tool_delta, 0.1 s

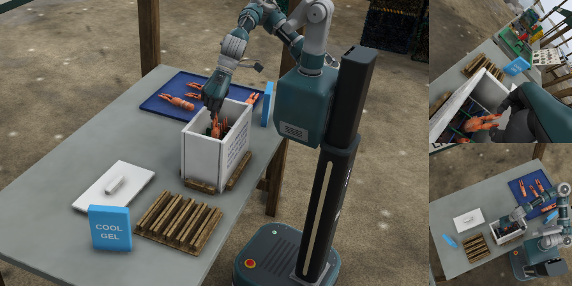R 36 817 1317, -12 99 6, -40 1 -92, 14, tips 15 27 124, 15 66 126, 7 45 66, -10 41 59, -22 41 53. Base. Camera 1063, 2 58 81, 100 -4 0

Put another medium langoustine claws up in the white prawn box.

R504500534500500500486t500505499i501495499m500500500r500500500l501499501
